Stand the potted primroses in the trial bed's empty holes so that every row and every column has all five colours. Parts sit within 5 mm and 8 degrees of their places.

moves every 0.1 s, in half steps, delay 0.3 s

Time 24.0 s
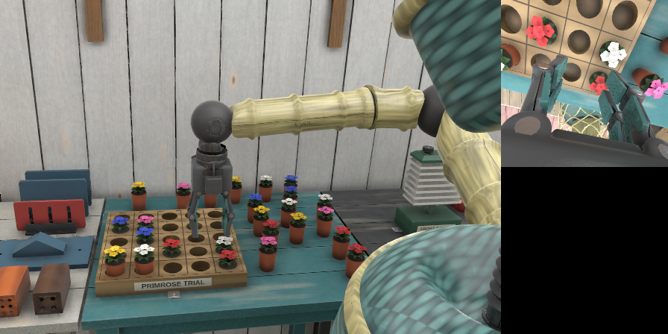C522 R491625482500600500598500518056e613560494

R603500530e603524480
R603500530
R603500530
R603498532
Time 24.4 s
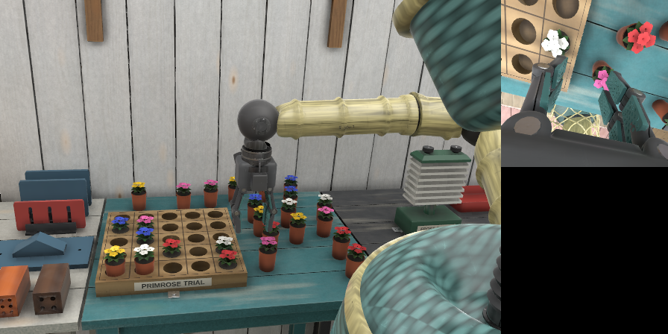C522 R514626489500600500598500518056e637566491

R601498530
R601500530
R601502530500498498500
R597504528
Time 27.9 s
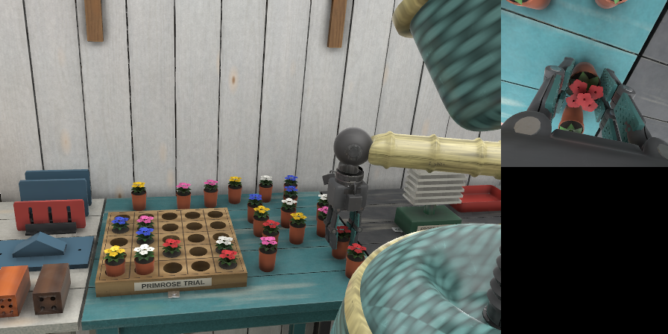C522 R563641504500600500598500519038e678583473

R426436509
R410456513500502500500
R403474516e414466541
R400486514e411474539
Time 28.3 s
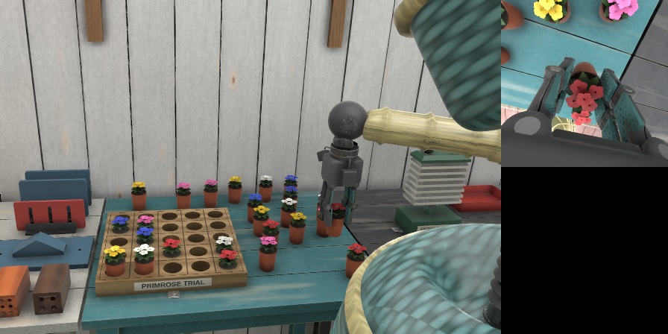C522 R554625505500600500598500519038e668574479

R400494514e409476536
R399498516e407478532
R399500516e407480528
R399500516e407482524
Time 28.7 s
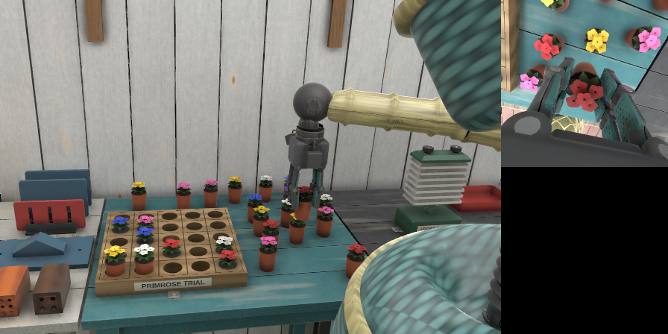C522 R533620509501600499598500518038e648567487

R398500514e401488522
R398500514
R399500516
R401502516
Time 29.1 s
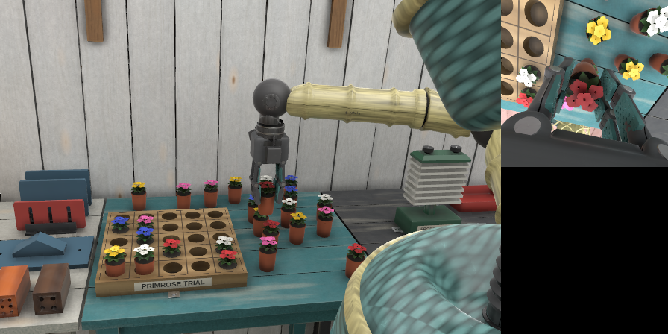C522 R511620512501600499598499518038e626563493

R401504516
R405510516
R414518513502502502500
R444524508
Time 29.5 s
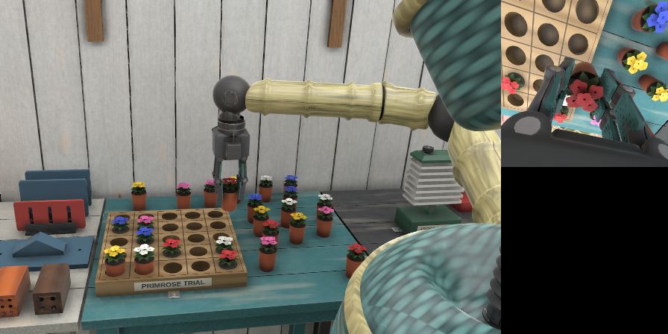C522 R486620516501600499598499518038e604561495

R472524505
R492516504
hold
hold
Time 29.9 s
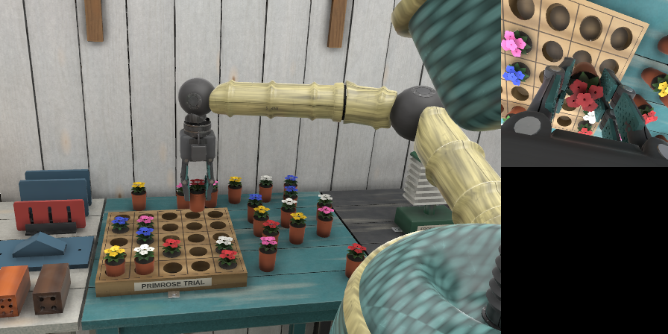C522 R473624518501600500598500517038e590563495

hold
hold
hold
hold
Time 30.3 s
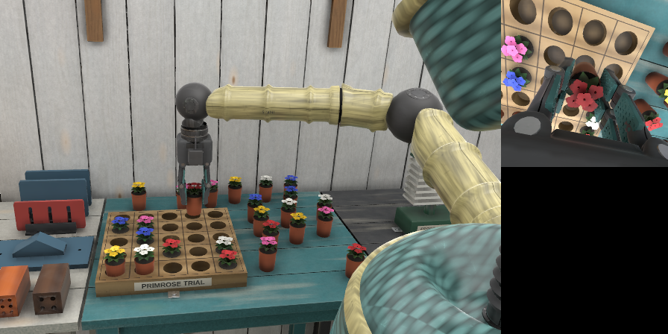C522 R473625518500600500598500517038e590563495

R502500498
hold
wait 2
R500518500
R500538500
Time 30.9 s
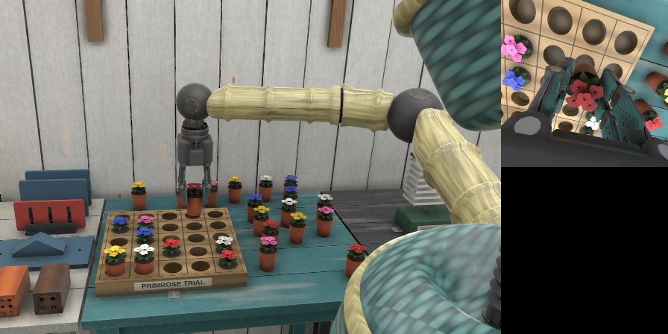C522 R473625518500600500598500517038e591563495

R500550500
R500548500
R500542498
R500536498
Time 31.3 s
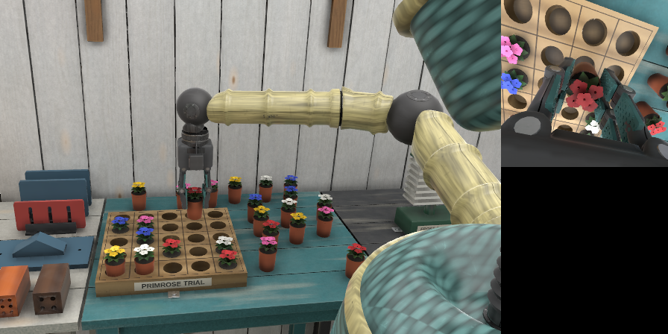C522 R473631519500600500598500517038e590566496

R500524500
R500512500
hold
hold
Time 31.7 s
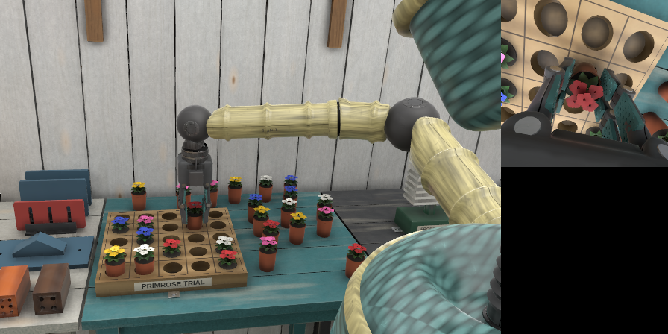C522 R473640518500600500598500517038e590570497

R500502500500500500508
hold
hold
hold
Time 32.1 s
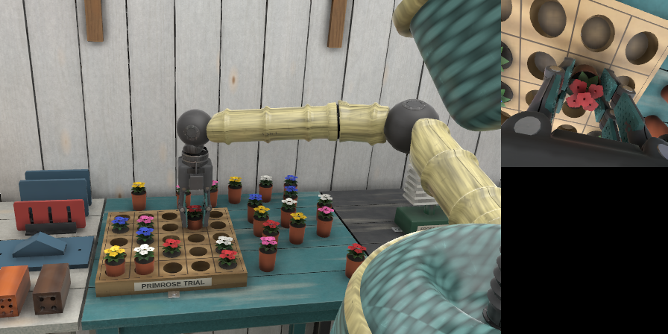C522 R473641519500600500598500517038e590570497

R500488498
R500468498
R502446500
R506428504e506476496
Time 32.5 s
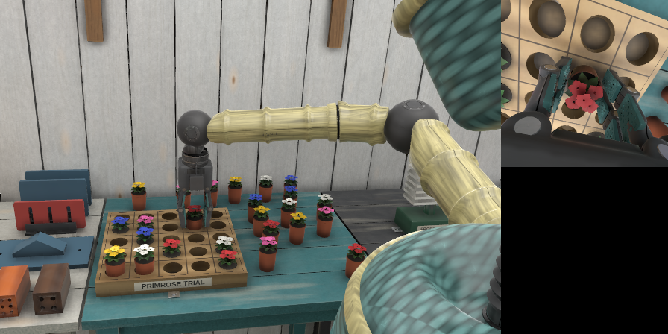C522 R473641519500600500598500517046e590570497

R523432517500500500510
R549454536
R574476551
R584492557
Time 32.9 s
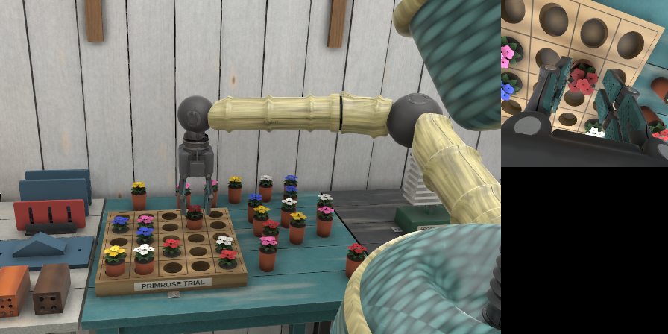C522 R474629519500600500598500517046e593565496

R584498559500498498500
R582500559
R580504557
R580512557
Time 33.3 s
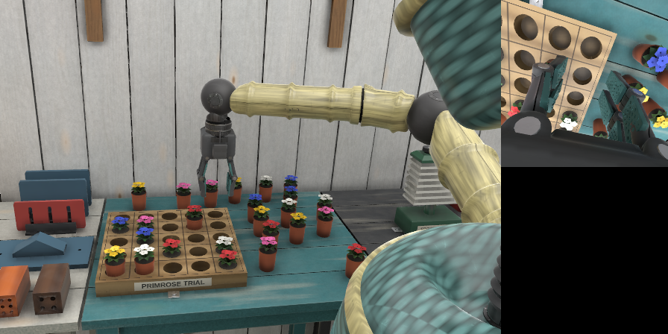C522 R491624531500600500598500518056e607565496

R564520546e546522498
R537526527500498500500
R512522510
hold
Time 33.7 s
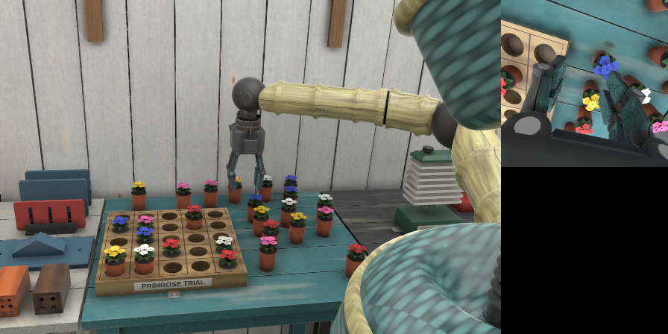C522 R508626543500600500598500518056e619568495

R500500498
hold
hold
R500524498
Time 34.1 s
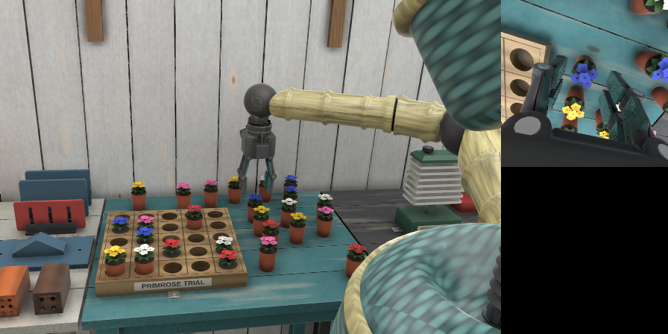C522 R511630546500600500598500519056e620570496

R500548498
R502560500
R500556500500502500490
R500538498
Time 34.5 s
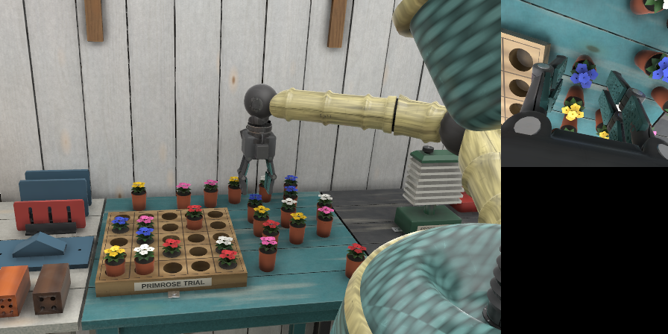C522 R512633545500600500598500519056e620572496

R498516498
hold
R500500498
R500500498500500500490
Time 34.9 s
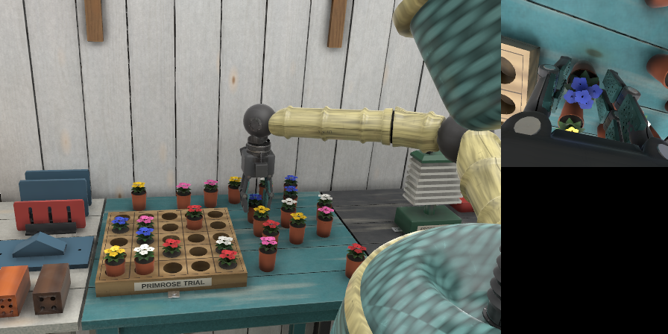C522 R512643546500600500598500518046e620575497

hold
hold
hold
R498496500
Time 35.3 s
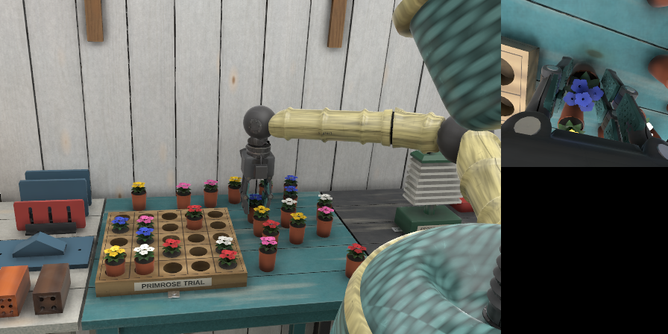C522 R512644545500600500598500518039e620575496

R498482500
R500460498
R498430494
R491410486
R479414465
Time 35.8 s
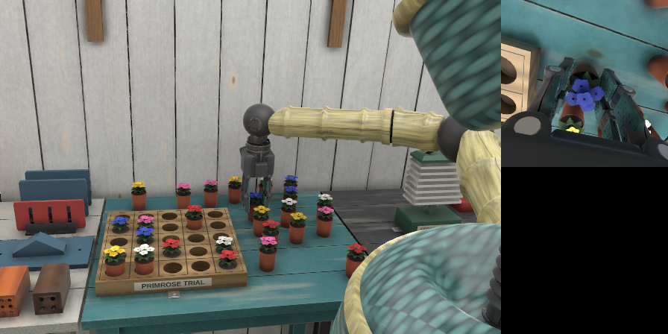C522 R512640546500600500598500518038e620573496

R466428443
R455450428e482478497
R451470420e478484499
R447486416e470488501
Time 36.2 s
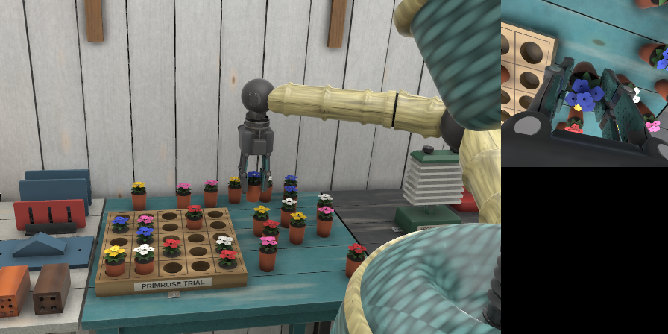C522 R506621537500600500598500518038e619565495

R447492414500500500500
R446498410
R447498412
R447500412
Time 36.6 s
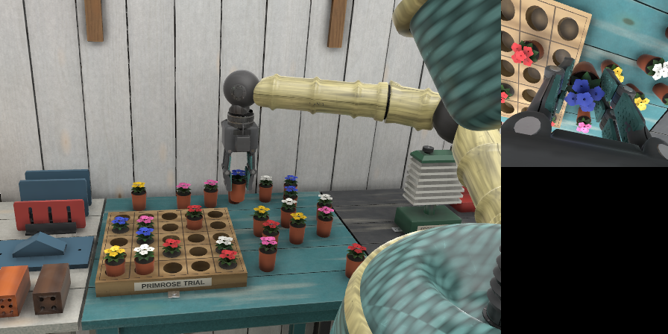C522 R496618521500600500598500518038e613562495

R447500414
R447500412
R447500412
R447502414e446492496
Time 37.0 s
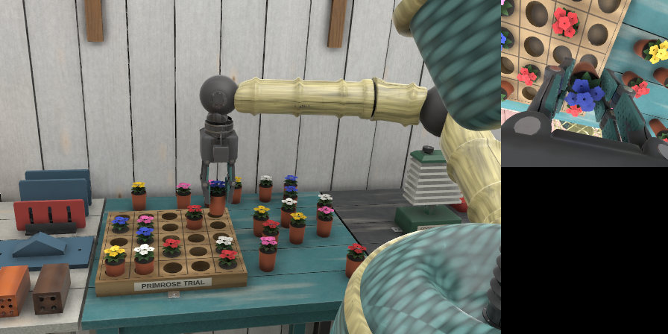C522 R485618501500600501598500518038e604558494

R447506414e444496496
R451516420
R457524430500502500500
R472530453
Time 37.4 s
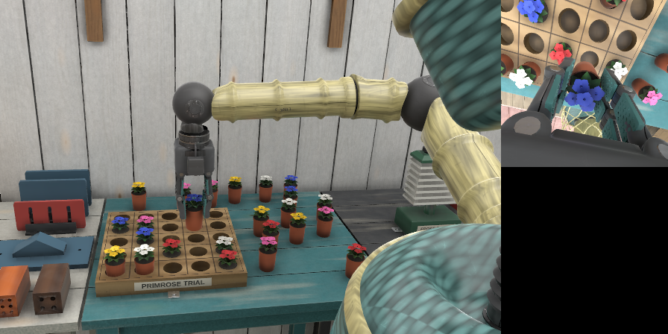C522 R473619482500600500598500518038e592556493

R487528476
R498516494
hold
hold
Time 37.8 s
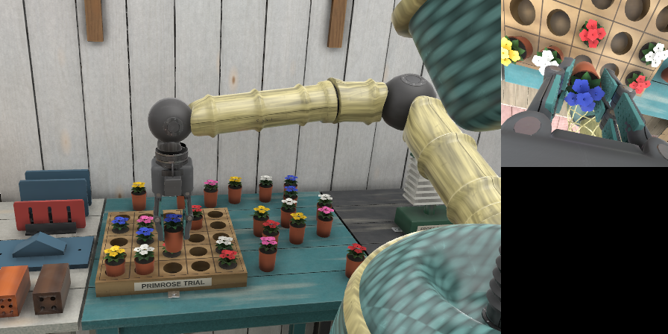C522 R466625471501600501598499517038e584556492

hold
R498518500
R498538500
R498548500
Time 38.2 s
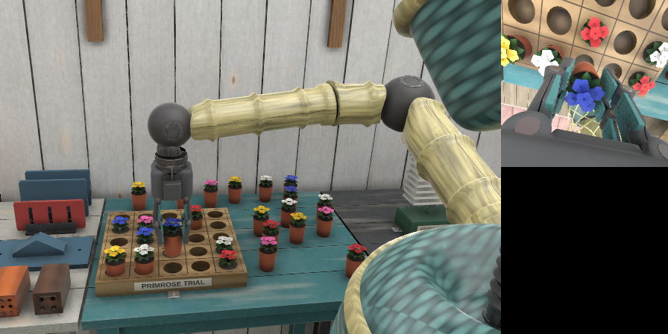C522 R466625471500600500598500517038e584557493

R500548500
R502544498
R500536498
R498524500
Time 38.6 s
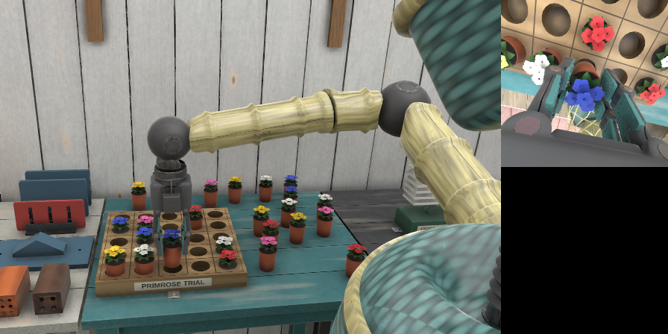C522 R466635472501600500598499517038e582561494

R500512500
R500504500
hold
hold
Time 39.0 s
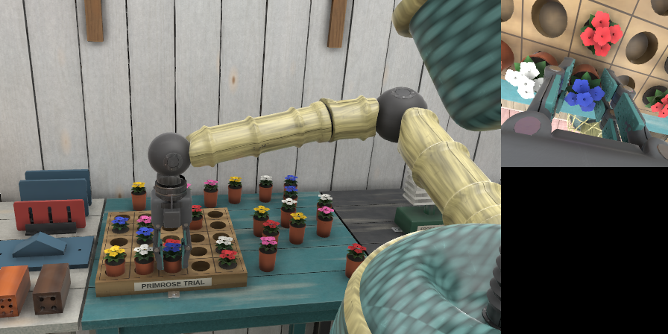C522 R466641471500600500598500517038e582563494

R500502500500500500508
hold
hold
hold
R500488498
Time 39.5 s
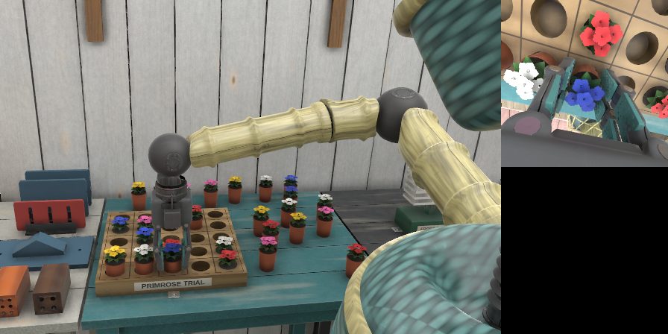C522 R466641471500600500598500517043e582564494

R500472498
R502452500e508486498
R504430502
R522430507500500500510
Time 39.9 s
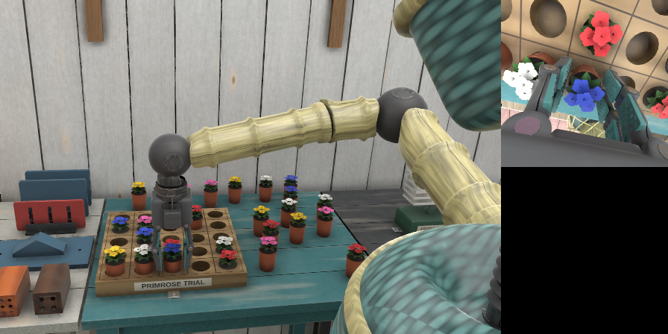C522 R466639471500600500598500517047e582562494

R553450516
R577474525
R591490529
R595498530498498500500
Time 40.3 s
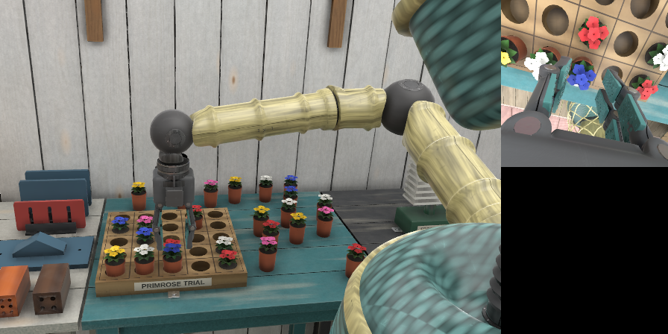C522 R470626473500600501598500517055e590557493

R593500530
R595500530e598520496
R595502530e596522492
R591508529e592522488
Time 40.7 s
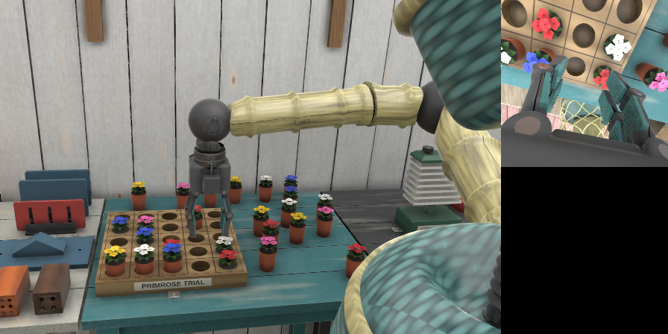C522 R490624479499600500598501518057e611559494

R585514527e586522487
R567520521e566524489
R539524513
R514520505
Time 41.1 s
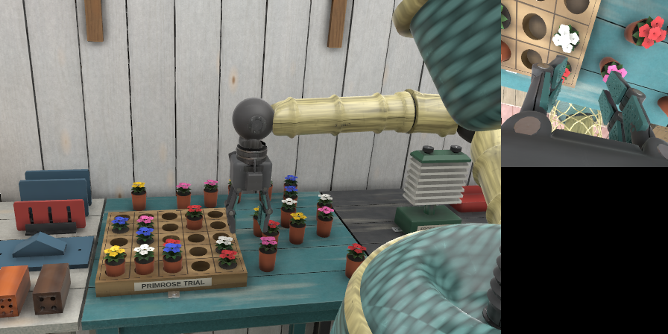C522 R510625485499600500598501518057e632564492

R502508500
R500500498
hold
hold
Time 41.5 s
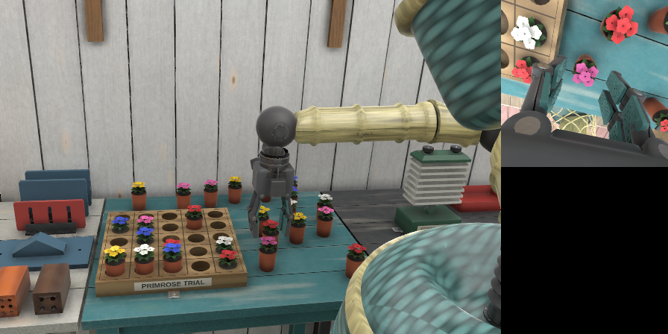C522 R518629488500600500598501518057e638567491

R500524498
R500550498
R500560500
R500556500500498500490
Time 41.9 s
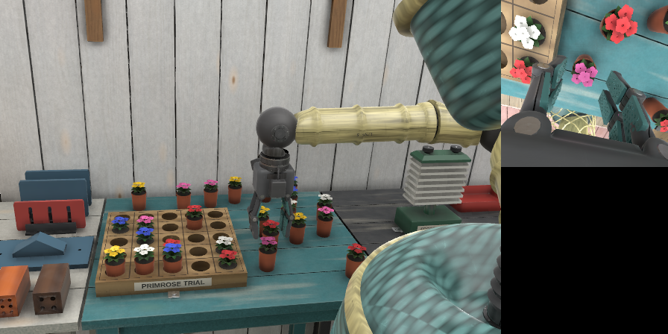C522 R518630488500600500598500518057e638567491

R500538498
R500518498502500500500
hold
hold
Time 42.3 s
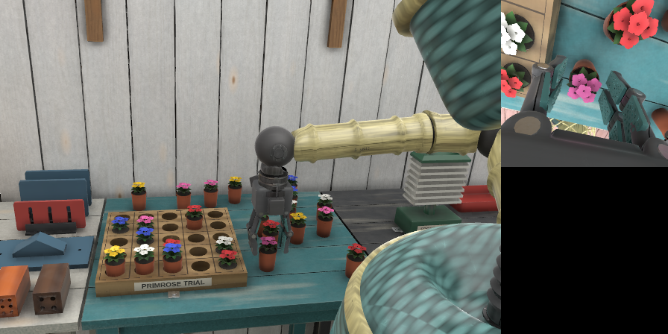C522 R518642488500600499598500519050e637571492

R498500500500500500489
hold
R500500500
hold
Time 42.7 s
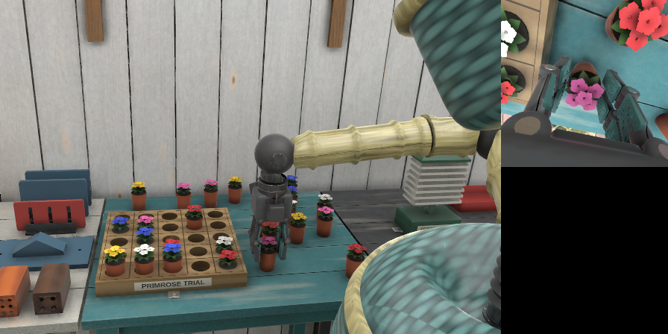C522 R518644488500600500598500519043e637571492

R500496500
R500478498
R498456498
R488428494
R474410489e478468499
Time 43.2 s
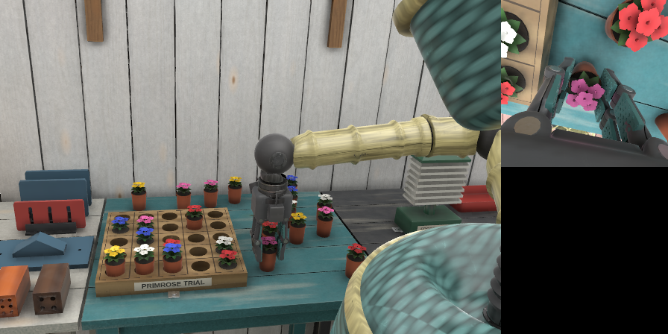C522 R518643488500600500598500519038e637571492

R445422478
R419448469
R403472464500502500500
R398486460
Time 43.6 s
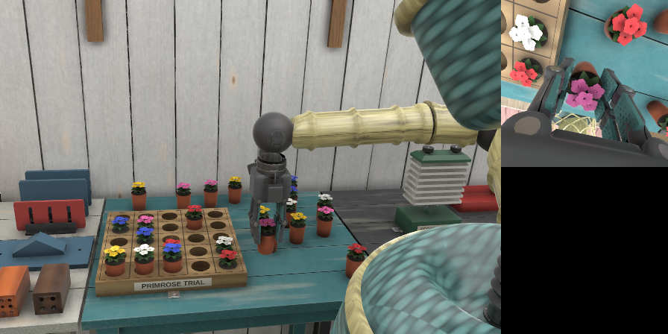C522 R514627486500600500598500519038e632564492

R400498460
R409508465
R435518476e432506505
R463522485
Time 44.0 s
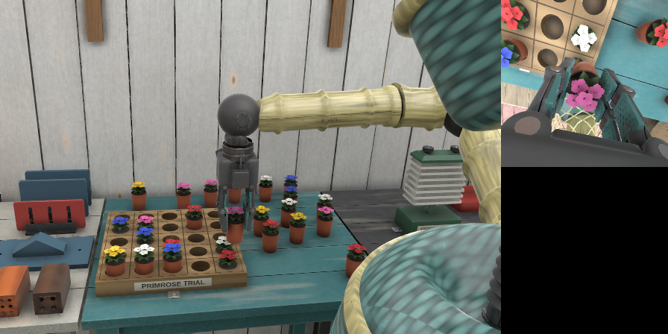C522 R493621479500600500598500518038e609557493

R488514494500502502500
R496504496
hold
R500500500
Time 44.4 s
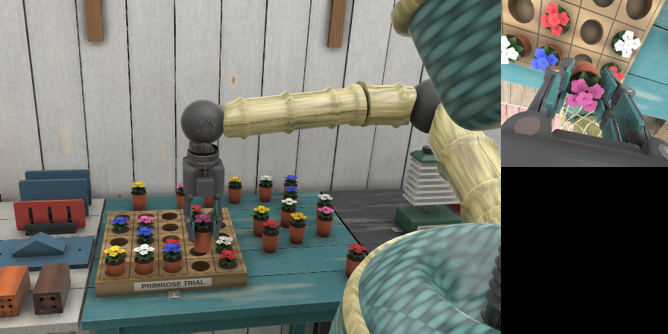C522 R481625474500600500598500518038e599558494

R502500502
hold
hold
R502500500
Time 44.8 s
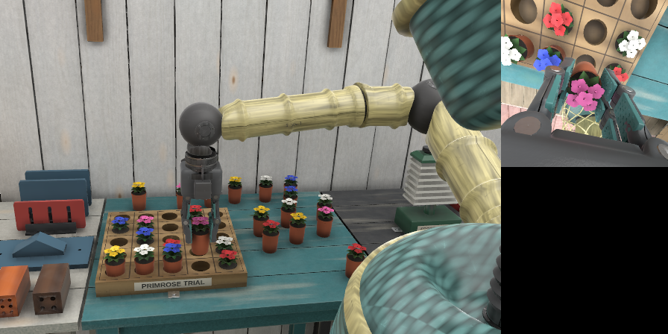C522 R481625474500600500598500517038e599558494

R502500500
hold
hold
R498518498
